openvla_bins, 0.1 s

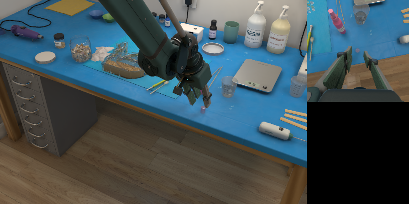R 175 -11 1260, 28 51 81, 75 41 -52, 44. Camera 854, 0 -78 -62

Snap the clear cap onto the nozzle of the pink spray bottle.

131 131 136 128 128 128 68
